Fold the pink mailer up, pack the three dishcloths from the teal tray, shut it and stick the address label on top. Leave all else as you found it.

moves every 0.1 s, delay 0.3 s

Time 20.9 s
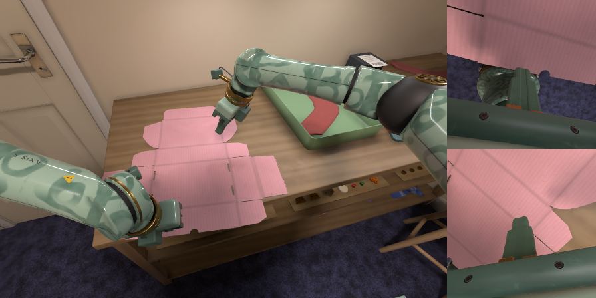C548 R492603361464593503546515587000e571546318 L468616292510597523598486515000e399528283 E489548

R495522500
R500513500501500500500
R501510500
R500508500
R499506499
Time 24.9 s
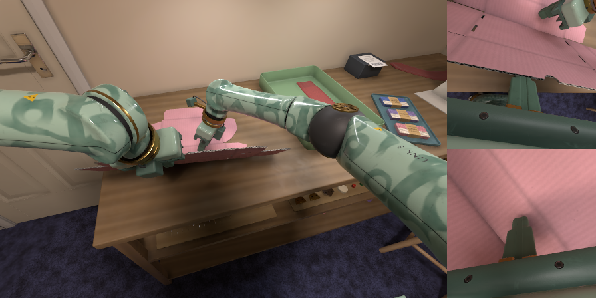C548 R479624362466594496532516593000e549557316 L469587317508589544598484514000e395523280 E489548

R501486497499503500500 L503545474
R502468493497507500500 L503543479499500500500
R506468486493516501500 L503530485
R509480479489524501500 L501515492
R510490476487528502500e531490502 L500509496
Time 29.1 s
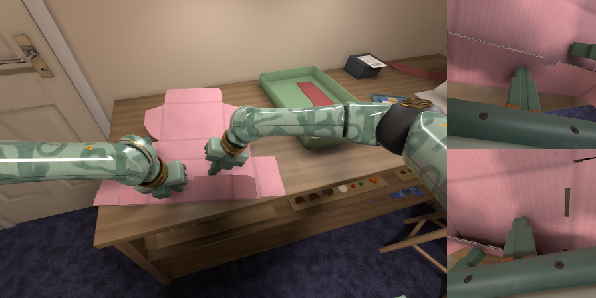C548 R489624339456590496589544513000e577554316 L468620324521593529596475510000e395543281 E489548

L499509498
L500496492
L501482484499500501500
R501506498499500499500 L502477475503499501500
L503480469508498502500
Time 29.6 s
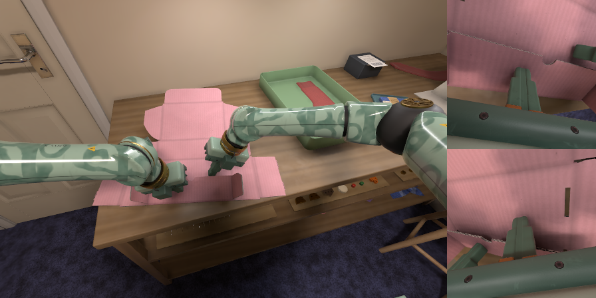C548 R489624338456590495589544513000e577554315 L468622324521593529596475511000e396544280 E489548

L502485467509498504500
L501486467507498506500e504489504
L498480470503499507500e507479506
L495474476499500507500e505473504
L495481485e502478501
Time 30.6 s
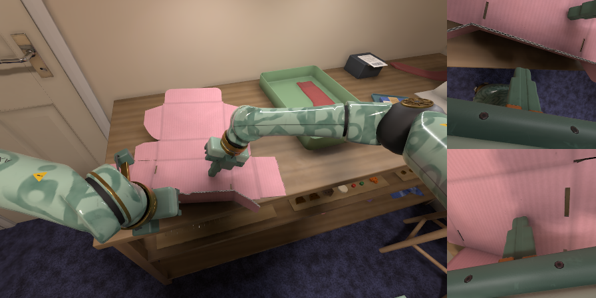C548 R489624338456590495589544512000e577554315 L468603300509591539598486511000e395529280 E489548

L487491557490506481500
L488494557492506482500
L490506555494505485500
L491522550496503489500
L494539536498501494500
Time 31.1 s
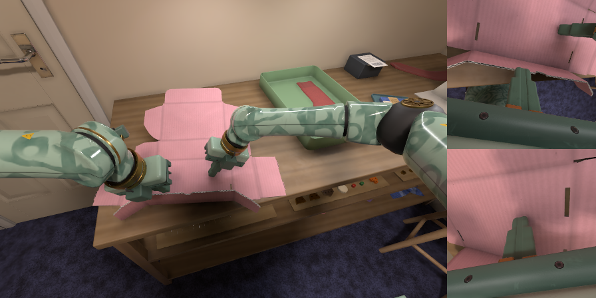C548 R489624338456590495589544512000e578554315 L465601315526592528595471508000e386532273 E489548

L498548522
L500540510
L500525503
L499514501
R501502498 L499510500
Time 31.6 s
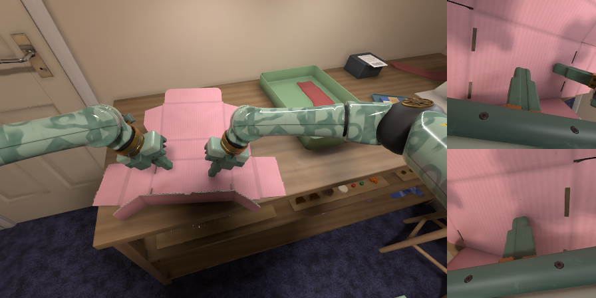C548 R489624338456590495589544512000e577554315 L461615337542589519590456506000e391546276 E489548

R504481500501500501500 L500508500
R509458506504502503500 L501506500
R521454518512505509500 L501504499
R535468529518508515500
R543479535522510519500
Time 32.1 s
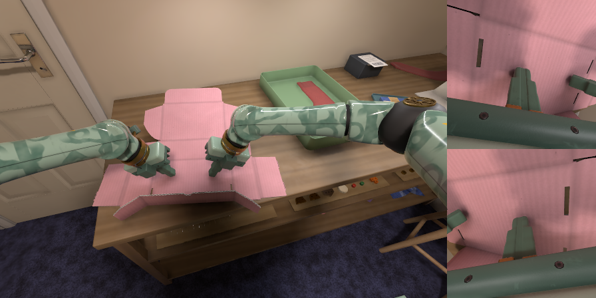C548 R490621337456590495589544512000e579552315 L461624338542588520590456506000e392551276 E489548

R545483538524511521500e554510464
R545485538525512521500
R543487540525511520500
R532496546522510517500
R517507551517508514500
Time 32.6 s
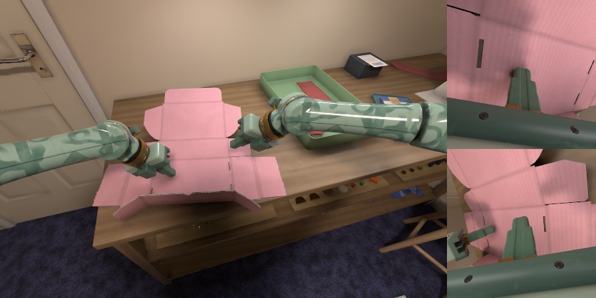C548 R507604353435570530576563517000e605550303 L460624338542588520590456506000e392551276 E489548

R497519552510505508500
R484525547505502503500
R487516530
R496505511
R501500502
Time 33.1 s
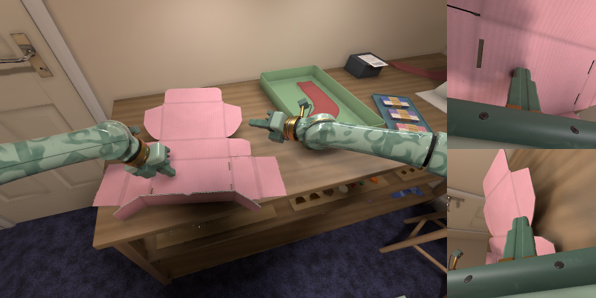C548 R519605378428536559560575528000e607560298 L460624338542588520590456506000e392551276 E489548

hold
R500500501500500500540
R500500500500500500540 L501504499
R498500501500500500529 L501505499
R492504508
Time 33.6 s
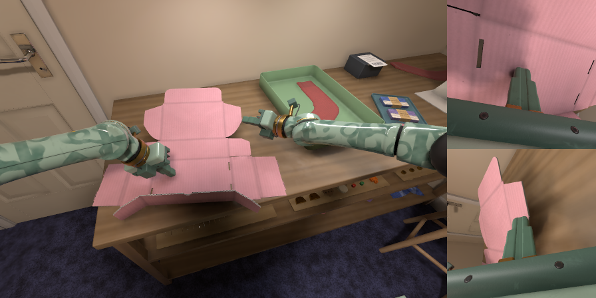C548 R515609385428534560560575529000e599559304 L460624338542588520590456506000e392551276 E489548

R485508515
R481509518 L500505499
R482508517
R489504511
R497502503501501499500
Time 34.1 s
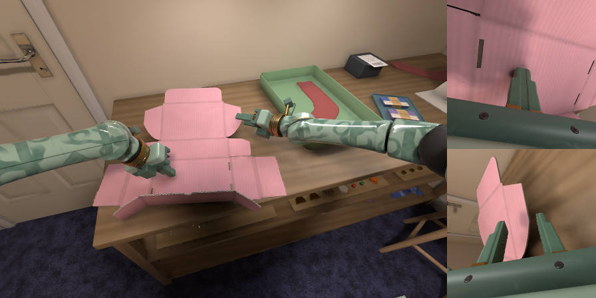C548 R512611388427534560559575529042e594559307 L460624338542588520590456506000e392551276 E489548

hold
R501500500500500500500
hold
hold
R500501500500500500460
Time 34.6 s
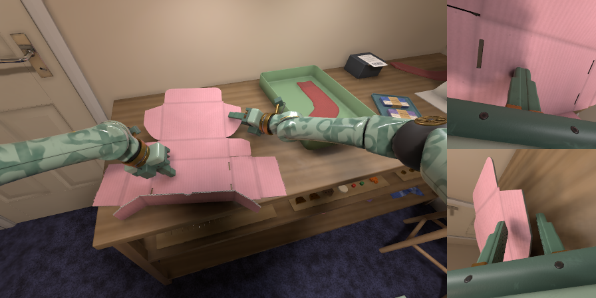C548 R507614393428534560560574530042e586560310 L460624338542588520590456506000e392551276 E489548

R500500500500500500460
R500500500500500500470
R500501500
R501501499
R500495498
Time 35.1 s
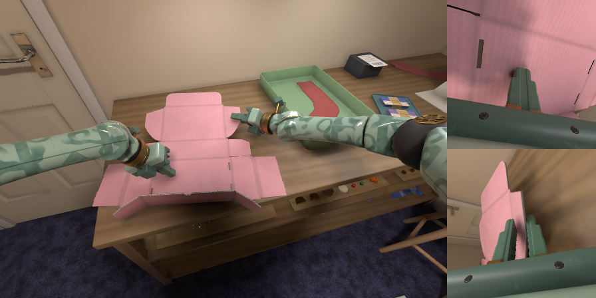C548 R507613393428534560559575530006e586559311 L460624338542588520589456506000e392551276 E489548

R499489495503498500500
R498483492505493506500
R496480488507488511500 L500505499
R497476482513485508500
R498476477519484503500
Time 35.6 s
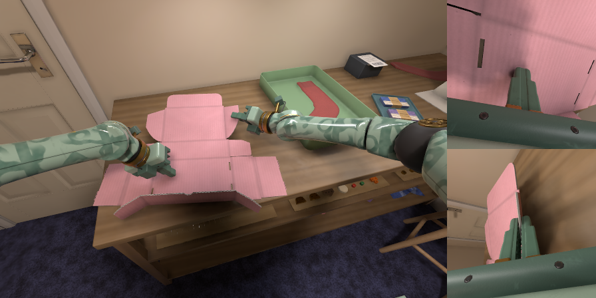C548 R506611392428532561559576529003e588561309 L461624338542588520589456506000e392552276 E489548

R499478474521484500500
R499480472521485497500
R499481470522485495500
R499483468522486493500
R499485467522487491500
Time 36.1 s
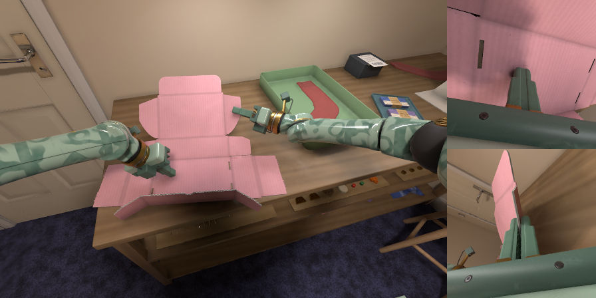C548 R506598384414508550540570559003e593558308 L460624338542588520590456506000e392552276 E489548

R499488466522489490500
R499492466522490489500
R499495466521491488500
R499498467521492487500
R500500469519493487500
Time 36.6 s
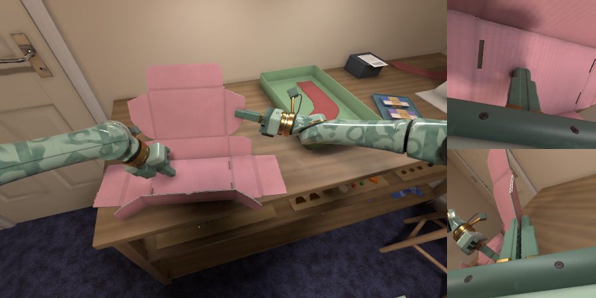C548 R507589369406501534532535588003e602555303 L460624338542588520590456506000e392551276 E489548

R499501480511495491500
R498500492504497495500
hold
R498501500
R496501501499498497514
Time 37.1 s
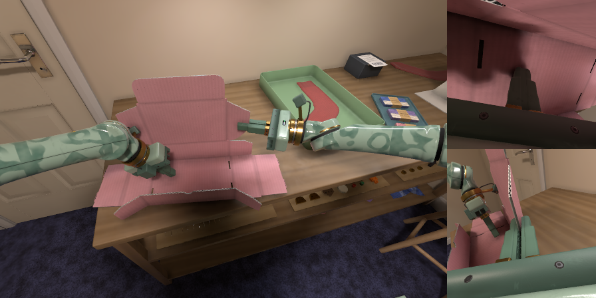C548 R508588354403507525525498597003e611553297 L460624338542588520590456506000e392551276 E489548

R488501504496490496500
R478501506494483494500
R473499505496480495500
R473498500500482498500
R482498499501489499500
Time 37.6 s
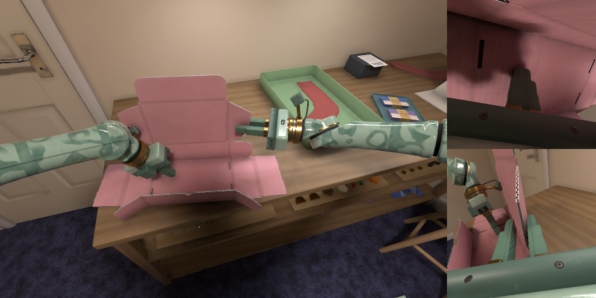C548 R506588354402509518518498598016e608550301 L460624338542588520590456506000e392551276 E489548

hold
R499499500
hold
R500499500500500500484
hold
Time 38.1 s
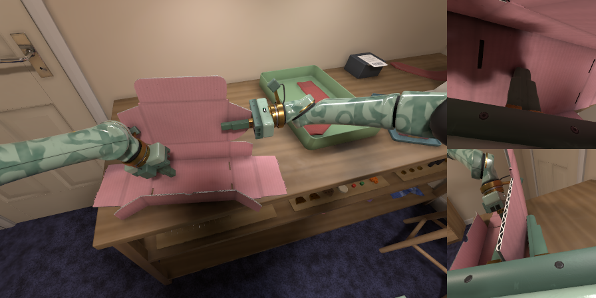C548 R496587355401514494493500600016e594546311 L461624338542588520590456506000e392551276 E489548

hold
hold
hold
hold
hold
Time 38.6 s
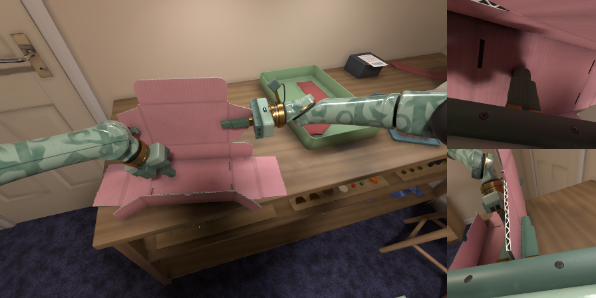C548 R497587355401514494493499600003e594546310 L460624338542588520590456506000e392551276 E489548

R498502500
R498505500 L499501500
R498507500 L491482500501500499500
R499509499 L479463499501500496500
R499510498 L461464499501499492500e470487474
L447477499501499490500e469496467
L440485500502499488500e471503464
L440488502502500487500
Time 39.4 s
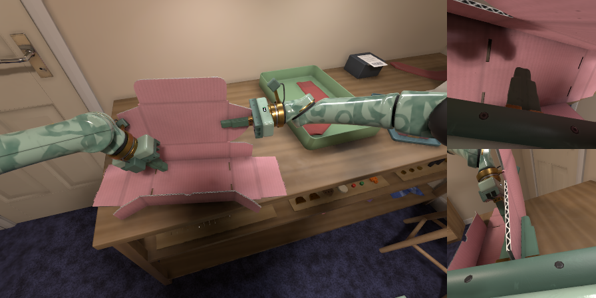C548 R496587355401514494493499600002e593546311 L454615338545586521588452506000e388548273 E489548

L444490513503499485500
L454492526503498483500
L474498537503498483500e521524519
L492502544503498485500e536529532
L502505542503497487500e542525536
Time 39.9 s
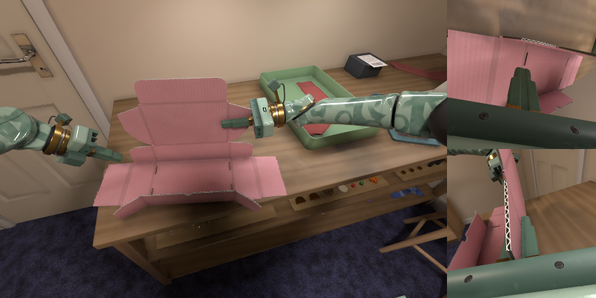C548 R497587356401514494494499600002e594547311 L424607340564572526574433505000e376550258 E489548

L503504524e528513523
L502502509500499498500e511504508
hold
hold
hold
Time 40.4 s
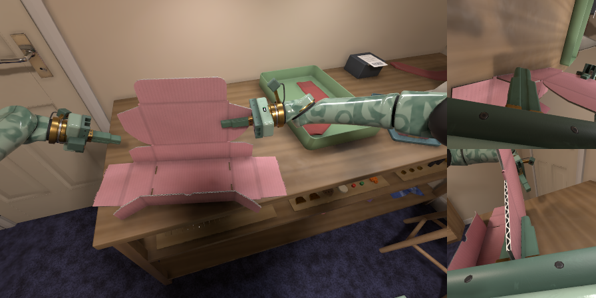C548 R496587356401514494494499600002e593546311 L420608357577556531557418504000e391561271 E489548

hold
hold
L499501501
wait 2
L502502501
R499510496 L513509503500500502500
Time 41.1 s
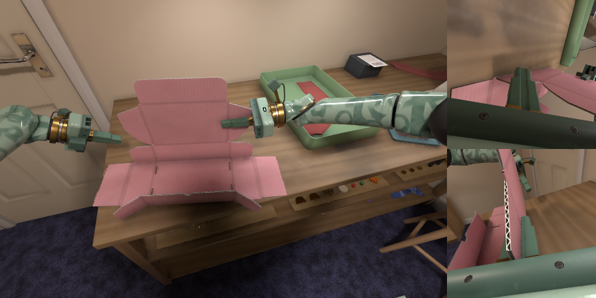C548 R496587355401514494494499600002e593546311 L420608357577556531558418504000e391561271 E489548

R499510495 L525517505500500504500e509513500
L531521506500499506500e512517501
L528519503500499507500e507512499
L514511486500499509500e483504483
L501504468500498512500
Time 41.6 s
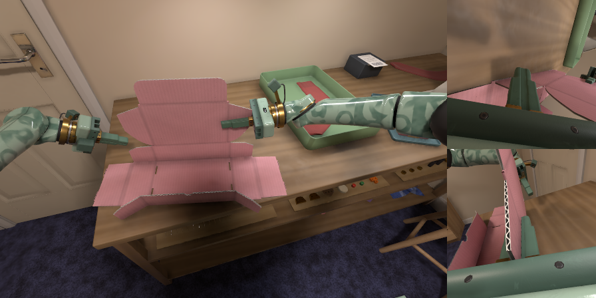C548 R497587355401514494494498600002e594546311 L426612358575558531560420504000e393564272 E489548

L502501459501497518500
L513499460502498523500
L525499469502498525500
L532500480502498525500
R499510499 L537501492502499525500
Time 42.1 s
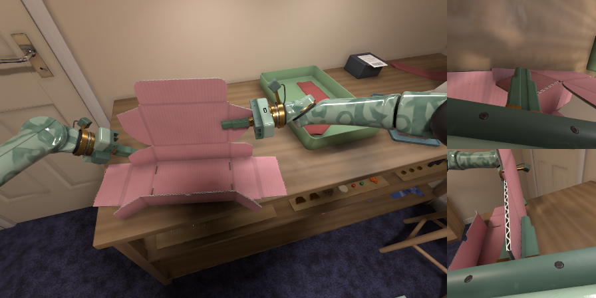C548 R497587355401514494493499600003e594547311 L433617349560573534576435506000e384564261 E489548

L537501504503499526500
L533501519503499527500
L526497525503499525500
L514477510499499515500
L499460487495500504500
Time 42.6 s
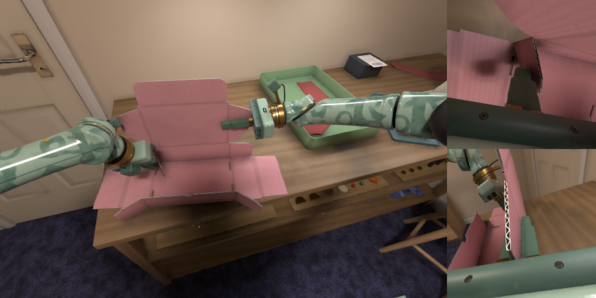C548 R496587355401514493493499600003e594547311 L450617340519590539597476506000e387557270 E489548

L483465468492501496500
L473483457491501493500
L467495453490500491500
L467500452490500490500
L477504449491501491500
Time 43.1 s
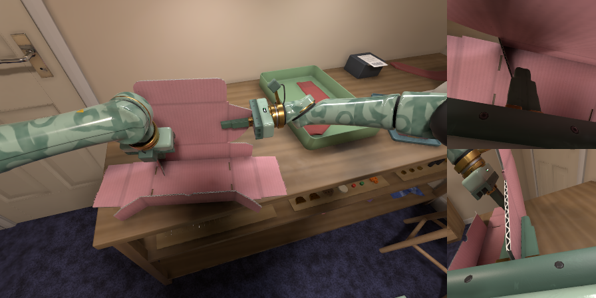C548 R496587355401514494493498600003e594547311 L454605339500593537600497506000e394547279 E489548

L490508445492501494500
L503514446494501497500
L510523452495501499500
L509538472
L504548491
